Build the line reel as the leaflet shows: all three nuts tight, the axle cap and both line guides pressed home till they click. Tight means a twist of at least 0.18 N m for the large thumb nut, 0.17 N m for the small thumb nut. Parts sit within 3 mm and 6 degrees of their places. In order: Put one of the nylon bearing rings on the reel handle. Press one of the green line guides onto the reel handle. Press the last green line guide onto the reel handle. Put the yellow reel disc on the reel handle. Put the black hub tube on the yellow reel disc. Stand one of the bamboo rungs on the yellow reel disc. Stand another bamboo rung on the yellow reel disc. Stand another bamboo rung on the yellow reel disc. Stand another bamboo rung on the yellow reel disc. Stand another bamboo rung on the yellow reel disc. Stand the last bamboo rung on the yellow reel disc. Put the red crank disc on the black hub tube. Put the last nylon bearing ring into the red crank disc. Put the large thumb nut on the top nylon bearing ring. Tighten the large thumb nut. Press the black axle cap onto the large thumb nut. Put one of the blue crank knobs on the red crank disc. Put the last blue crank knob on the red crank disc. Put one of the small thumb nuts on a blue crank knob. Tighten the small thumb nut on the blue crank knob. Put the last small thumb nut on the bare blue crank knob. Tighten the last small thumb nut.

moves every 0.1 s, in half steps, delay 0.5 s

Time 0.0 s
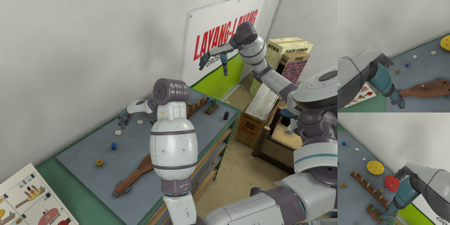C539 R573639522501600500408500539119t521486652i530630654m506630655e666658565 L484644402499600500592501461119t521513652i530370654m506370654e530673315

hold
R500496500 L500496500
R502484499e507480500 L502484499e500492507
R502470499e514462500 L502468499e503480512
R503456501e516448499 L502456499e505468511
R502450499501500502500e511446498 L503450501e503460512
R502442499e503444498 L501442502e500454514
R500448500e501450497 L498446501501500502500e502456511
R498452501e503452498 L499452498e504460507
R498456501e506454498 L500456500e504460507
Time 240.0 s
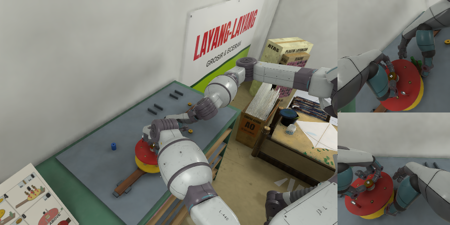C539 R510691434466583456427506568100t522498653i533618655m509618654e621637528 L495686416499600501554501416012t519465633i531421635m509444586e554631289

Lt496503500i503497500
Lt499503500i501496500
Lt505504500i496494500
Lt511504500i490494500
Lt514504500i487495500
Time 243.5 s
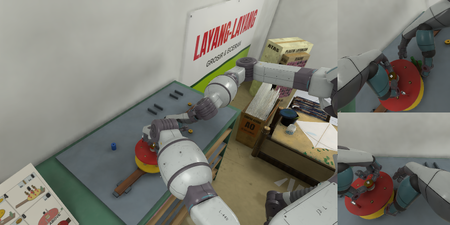C539 R510691434466583456427506568100t522498653i533618655m509618654e621637528 L495686416499600501554501416013t525466633i526420635m509444586e554631289

Lt497489498i503509497
Lt498490498i501508497
Lt497498500i503501500
Lt497501500i503498500
Lt497503500i504496500
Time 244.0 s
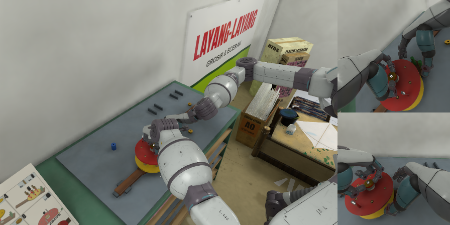C539 R510691434466583456427506568100t522498653i533618655m509618654e621637528 L495686416499600501554501416011t517464633i534422635m509444586e554631289

Lt500503500i501496500
Lt506504500i495494500
Lt512504500i489494500
Lt514504500i487496500
Lt510501500i491500500
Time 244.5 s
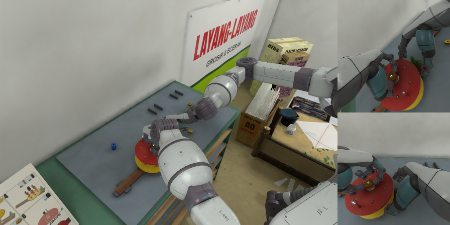C539 R510691434466583456427506568100t522498653i533618655m509618654e621637528 L495686416499600501554501416008t510463634i541424635m509444586e555631289

Lt505497499i495505499
Lt502493498i499509498
Lt501491498i500509498
Lt499492498i501508498
Lt498492498i502508498
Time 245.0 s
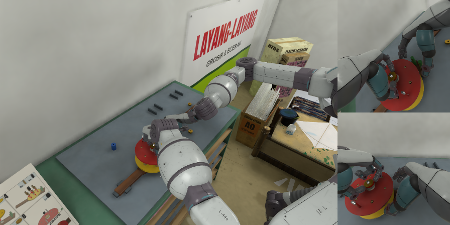C539 R510691434466583456427506568100t522498653i533618655m509618654e621637528 L495686416499600501554501416018t522468634i530416635m509444586e554631289

Lt497492497i504508497
Lt496491497i505508497
Lt496491498i505509497
Lt496490498i504509497
Lt497490498i503509497
Lt498490498
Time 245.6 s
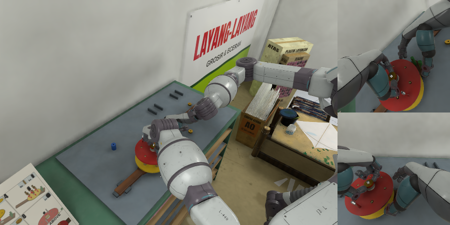C539 R510691434466583456427506568100t522498653i533618655m509618654e621637528 L495686416499600501554501416013t524466634i527420635m509444586e554631289

Lt499490498i500508498
Lt497500500i503500500
Lt496503500i504497500
Lt498504500i503496500
L500502500t503504500i497494500
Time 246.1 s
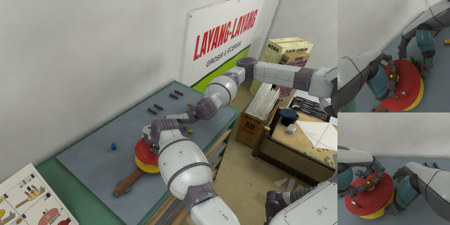C539 R510691434466583456427506568100t522498653i533618655m509618654e621637528 L495686416499600501554501416009t515463634i536423635m509444586e555631289

Lt510504500i491494500
Lt514504500i487495500
L500500500t512502500i489498500
Lt507499499i494502499
Lt503494498i498507498
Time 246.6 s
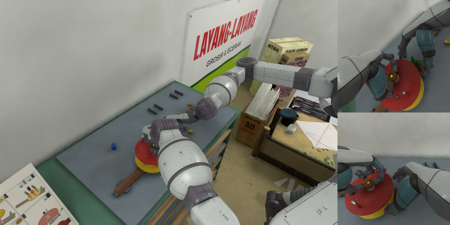C539 R510691434466583456427506568100t522498653i533618655m509618654e621637528 L495686416499600501554501416010t509464634i542422635m509444586e554631289

Lt501491498i500510498
Lt499492498i501509498
Li502508498
Lt497492498i503508497
Lt496492498i504508497
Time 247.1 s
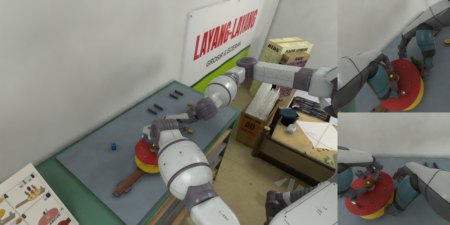C539 R510691434466583456427506568100t522498653i533618655m509618654e621637528 L495686416499600501554501416017t525468634i527417635m509444586e555631289

Lt495491498i504509497
Lt496491498i505509497
Lt497490498i504509497
Lt498490497i503509497
Lt499490498
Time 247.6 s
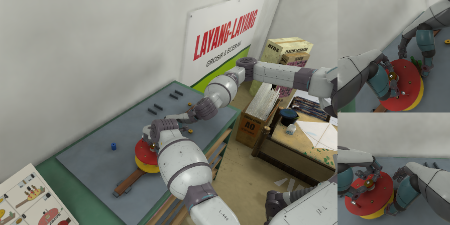C539 R510691434466583456427506568100t522498653i533618655m509618654e621637528 L495686416499600501554501416013t523466633i528420635m509444586e554631289

Lt497499500i502501500
Lt496502500i503498500
Lt496503500i503497500
Lt501503500i500495500
Lt507504500i493494500
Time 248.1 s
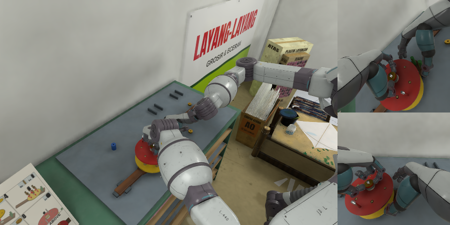C539 R510691434466583456427506568100t522498653i533618655m509618654e621637528 L495686416499600501554501416008t514462633i538424635m509444586e555631289

Lt513504500i488494500
Lt513504500i487496500
Lt509501500i492500500
Lt505496499i497506499
Lt502492498i500510498
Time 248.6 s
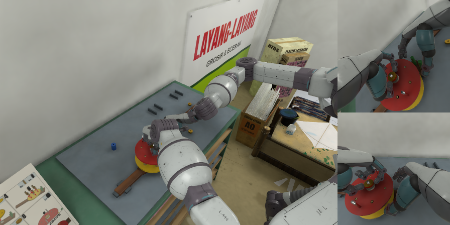C539 R510691434466583456427506568100t522498653i533618655m509618654e621637528 L495686416499600501554501416011t509464633i542422635m509444586e555631289

Lt499491498i501510498
hold
Lt497492498i502508497
Lt497492498i503508497
Lt496491498i504509497
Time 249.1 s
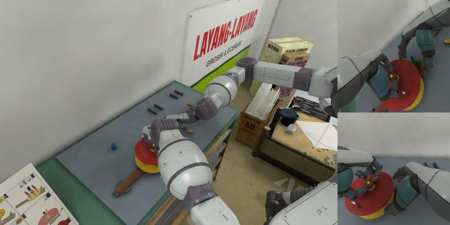C539 R510691434466583456427506568100t522498653i533618655m509618654e621637528 L495686416499600501554501416016t525468633i527417635m509444586e555631289

Lt496491497i505509497
Lt496490497i505509497
Lt497490498i504509497
Lt498490498i502509497
Lt497498500i503502500
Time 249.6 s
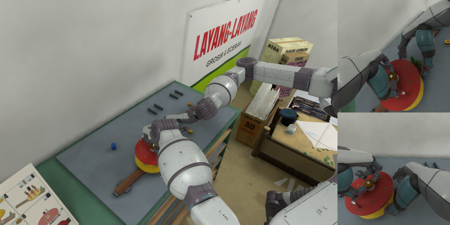C539 R510691434466583456427506568100t522498653i533618655m509618654e621637528 L495686416499600501554501416013t522466634i528420635m509444586e555631289

Lt497501500i503499500
Lt496503500i503497500
Lt499503500i501496500
Lt505504500i496495500
Lt511504500i490494500
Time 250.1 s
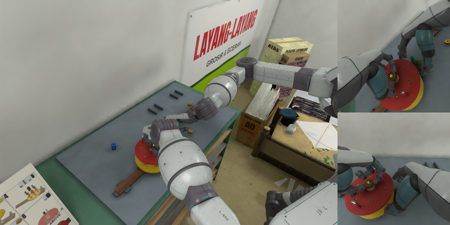C539 R510691434466583456427506568100t522498653i533618655m509618654e621637528 L495686416499600501554501416007t513462634i538424635m509444586e555631289

Lt514504500i487495500
Lt511502499i490498499
Lt506498499i495503499
Lt502493498i498508498
Lt501491498i500510498
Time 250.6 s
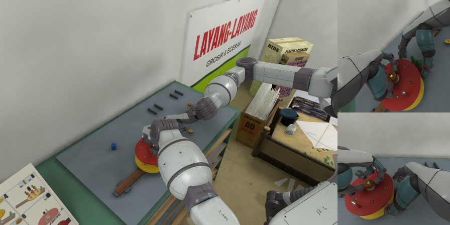C539 R510691434466583456427506568100t522498653i533618655m509618654e621637528 L495686416499600501554501416012t511465634i540420635m509444586e554631289

Lt499492499i501509498
Lt498492499i502508498
Lt497492498i504508497
Lt496492497i504508497
Lt496491497i505509497
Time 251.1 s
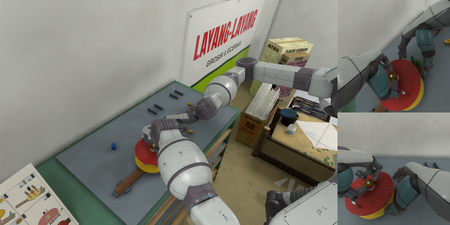C539 R510691434466583456427506568100t522498653i533618655m509618654e621637528 L495686416499600501554501416015t525467633i527418635m509444586e555631289

Lt495491498i504510497
Lt496490498i504510497
Lt497490498
Lt499490498i500508497
Lt498499500i503500500
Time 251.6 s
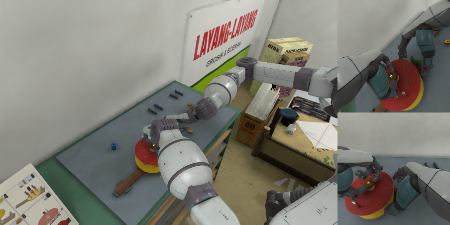C539 R510691434466583456427506568100t522498653i533618655m509618654e621637528 L495686416499600501554501416013t521465634i530420635m509444586e555631289

Lt497503500i504497500
Li503496500
Lt502504500i499495500
Lt508504500i492494500
Lt513504500i487495500
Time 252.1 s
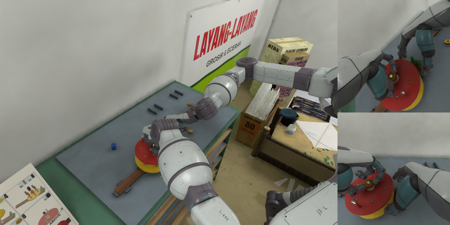C539 R510691434466583456427506568100t522498653i533618655m509618654e621637528 L495686416499600501554501416007t512461633i538425635m509444586e555631289

Lt513503500i488497500
Lt508500499i493502499
Lt504495499i498506499
Lt501491498i500510498
Lt499492498i501509498
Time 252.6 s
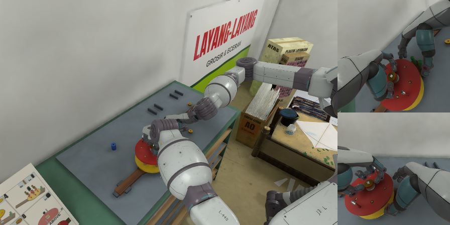C539 R510691434466583456427506568100t522498653i533618655m509618654e621637528 L495686416499600501554501416014t513466633i539419635m509444586e554631289

hold
Lt497492498i502508497
Lt497492498i504508497
Lt496491498i505509497
Lt496491498i505509497
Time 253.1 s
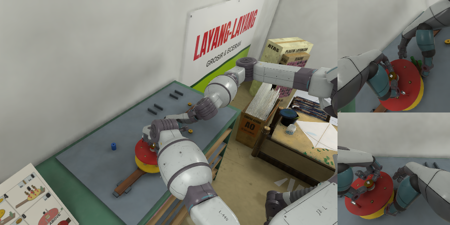C539 R510691434466583456427506568100t522498653i533618655m509618654e621637528 L495686416499600501554501416014t525466633i527419635m509444586e555631289

Lt496490498i504510497
Lt496490498
Lt498490497i501509497
Lt497498500i502501500
Lt497501500i503498500
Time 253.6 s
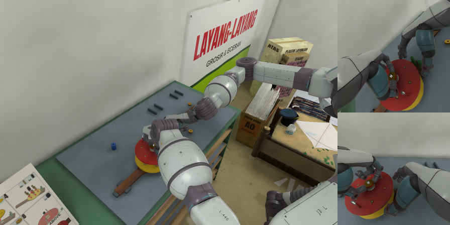C539 R510691434466583456427506568100t522498653i533618655m509618654e621637528 L495686416499600501554501416012t520465634i531420635m509444586e555631289

Lt496503500i503497500
Lt500503500i501496500
Lt506504500i495495500
Lt512504500i489494500
Lt514504500i487496500
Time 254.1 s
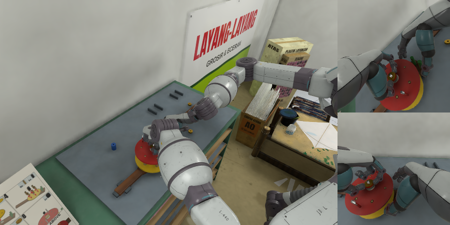C539 R510691434466583456427506568100t522498653i533618655m509618654e621637528 L495686416499600501554501416006t512461633i539425635m509444586e555631289

Lt510501500i491499500
Lt506497499i496504499
Lt502493498i499509498
Lt501491498i500510498
Lt498492498i501509498
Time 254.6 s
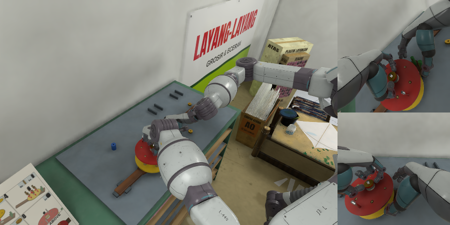C539 R510691434466583456427506568100t522498653i533618655m509618654e621637528 L495686416499600501554501416015t515466634i536418635m509444586e554631289

L500500500i502508497
Lt497492498i504508497
Lt496491498i505508497
Lt495491498i505509497
Lt495490497i504509497
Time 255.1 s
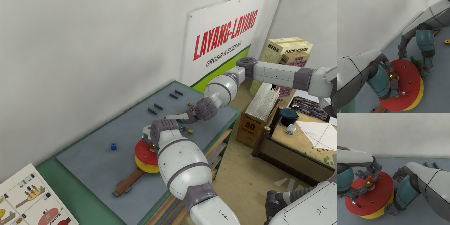C539 R510691434466583456427506568100t522498653i533618655m509618654e621637528 L495686416499600501554501416014t525466633i526420635m509444586e554631289

Lt497490497i503509497
Lt498490497i502509497
Lt499490498
Lt497500500i503500500
Lt496503500i503497500
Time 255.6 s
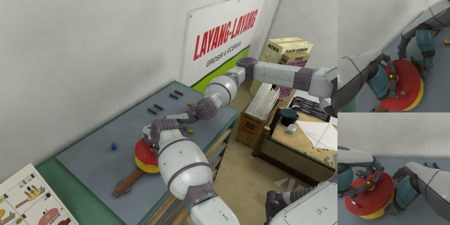C539 R510691434466583456427506568100t522498653i533618655m509618654e621637528 L495686416499600501554501416011t518465634i534422635m509444586e555631289

Lt498504500i502496500
Lt503504500i497494500
Lt510504500i491494500
Lt514504500i487495500
Lt512502500i489498500
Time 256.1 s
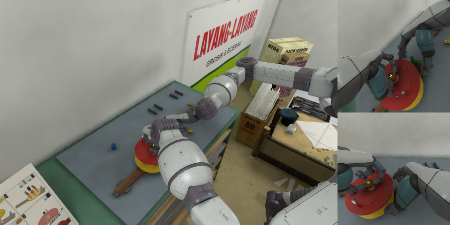C539 R510691434466583456427506568100t522498653i533618655m509618654e621637528 L495686416499600501554501416007t511462633i540425635m509444586e555631289

Lt507499499i494502499
Lt503494499i498507499
Lt501491498i500510498
Lt499492499i501509498
Lt498492498
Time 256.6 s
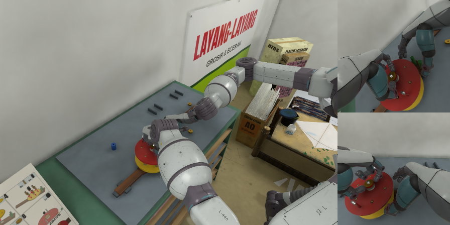C539 R510691434466583456427506568100t522498653i533618655m509618654e621637528 L495686416499600501554501416017t521468633i531416635m509444586e554631289

Lt497492498i503508497
Lt496492497i504508497
Lt496491498i505509497
Lt496491498i505509497
Lt496490498i504509497
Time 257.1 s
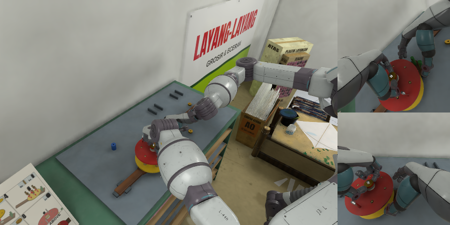C539 R510691434466583456427506568100t522498653i533618655m509618654e621637528 L495686416499600501554501416014t524466634i527420635m509444586e554631289

Lt498490498i503509497
Lt499490498
Lt497499500i503501500
Lt496502500i503498500
Lt497503500i504497500
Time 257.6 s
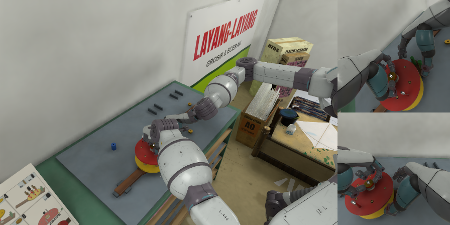C539 R510691434466583456427506568100t522498653i533618655m509618654e621637528 L495686416499600501554501416010t516464634i534422635m509444586e554631289

Lt501503500i500495500
Lt508504500i494494500
Lt513504500i488494500
Lt513504500i487496500
Lt509501499i492500499
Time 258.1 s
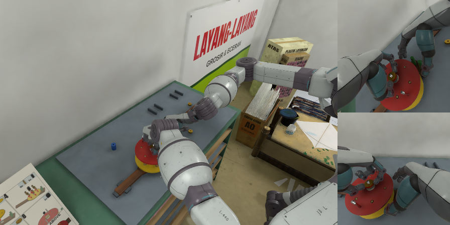C539 R510691434466583456427506568100t522498653i533618655m509618654e621637528 L495686416499600501554501416008t510463634i541423635m509444586e555631289

Lt504496499i496506499
Lt502492498i500510498
Lt499491498i500510498
Li502508498
Lt497492498
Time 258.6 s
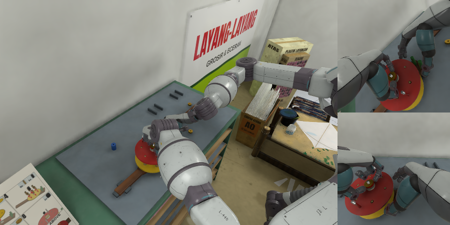C539 R510691434466583456427506568100t522498653i533618655m509618654e621637528 L495686416499600501554501416018t523469634i529416635m509444586e554631289

Lt497492498i504508497
Lt496491498i504509497
Lt496491498i505509497
Lt496490497i504509497
Lt497490497i503509497
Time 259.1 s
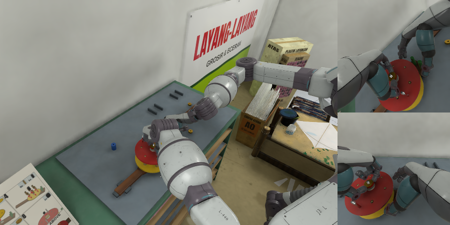C539 R510691434466583456427506568100t522498653i533618655m509618654e621637528 L495686416499600501554501416013t524466633i527420635m509444586e554631289

Lt498490498i501509498
Lt497498500i503502500
Lt497500500i503499500
Lt496503500i503496500
Lt498503500i501496500
